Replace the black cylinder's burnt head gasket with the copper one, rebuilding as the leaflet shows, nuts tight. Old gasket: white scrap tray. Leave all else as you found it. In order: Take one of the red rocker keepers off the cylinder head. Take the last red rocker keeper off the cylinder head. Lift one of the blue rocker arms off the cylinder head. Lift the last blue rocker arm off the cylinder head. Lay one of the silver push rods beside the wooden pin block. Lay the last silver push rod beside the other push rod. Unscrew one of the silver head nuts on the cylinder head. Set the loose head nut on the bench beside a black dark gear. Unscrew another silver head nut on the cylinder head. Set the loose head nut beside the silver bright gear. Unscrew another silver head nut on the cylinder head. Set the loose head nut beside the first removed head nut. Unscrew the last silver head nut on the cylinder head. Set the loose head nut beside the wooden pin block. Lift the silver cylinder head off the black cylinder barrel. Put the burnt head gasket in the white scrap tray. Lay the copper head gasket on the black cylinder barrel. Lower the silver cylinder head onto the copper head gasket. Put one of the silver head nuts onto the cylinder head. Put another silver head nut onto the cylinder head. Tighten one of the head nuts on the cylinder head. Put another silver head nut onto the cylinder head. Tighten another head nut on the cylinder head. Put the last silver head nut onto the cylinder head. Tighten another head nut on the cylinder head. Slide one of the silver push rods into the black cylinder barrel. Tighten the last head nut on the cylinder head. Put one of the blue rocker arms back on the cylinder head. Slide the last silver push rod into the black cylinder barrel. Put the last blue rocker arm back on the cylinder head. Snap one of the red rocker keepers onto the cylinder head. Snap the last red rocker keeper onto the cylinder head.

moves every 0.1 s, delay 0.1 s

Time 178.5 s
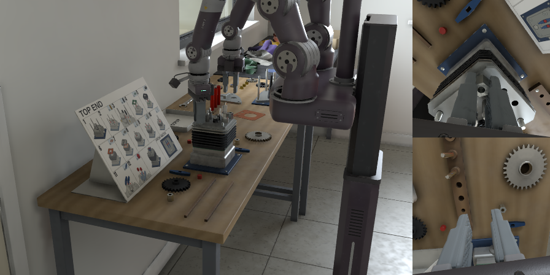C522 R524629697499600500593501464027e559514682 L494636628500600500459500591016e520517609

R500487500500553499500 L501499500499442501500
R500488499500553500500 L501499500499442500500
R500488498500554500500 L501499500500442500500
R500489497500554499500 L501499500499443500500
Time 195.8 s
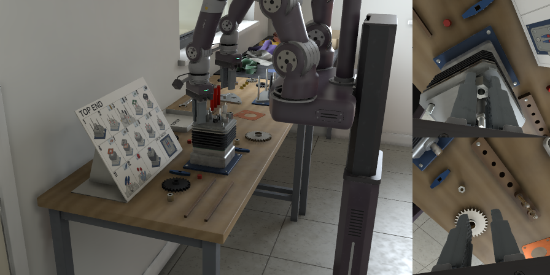C522 R521624687500600500436500577027e562511675 L494636628500600500441500581017e521517608

L501499500499443500500
L501499500500444500500
L501499500500444500500
L501499500499443500500
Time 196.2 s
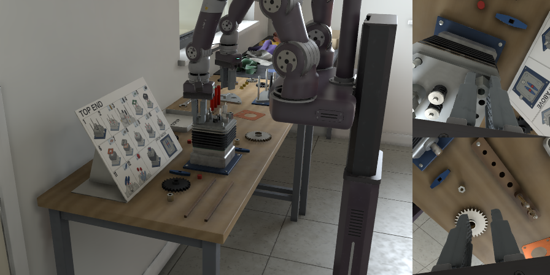C522 R521624687500600500436500577027e562511675 L494636628500600500400500508017e521517608

L501499500499443500500
L501499500499444500500
L501499500499444500500
L501499500500443501500
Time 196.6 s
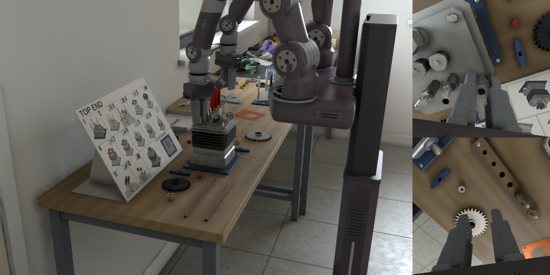C522 R521624687500600500436500577027e562511675 L494636628500600500429500430017e521517608

L501499500500443501500
L501499500499443500500
L501499500499443500500
L501499500499444500500
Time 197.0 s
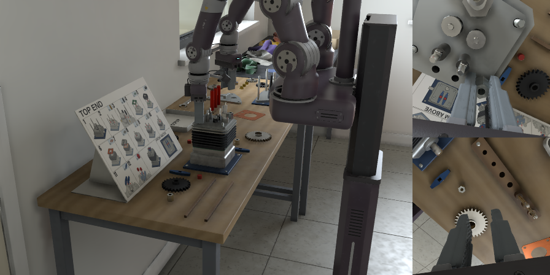C522 R521624687500600500436500577027e562511675 L494635628500600500507500400017e521517608

L501499500499444501500
L501499500499443501500
L501500500500443500500
L501500500500444500500
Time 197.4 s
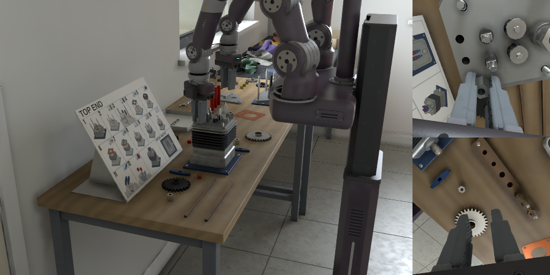C522 R521624687500600500436500577027e562511675 L494635628500600500580500440017e521517608

L501500500499444500500
L501500500499443500500
L501500500499443500500
L501500500499447500500
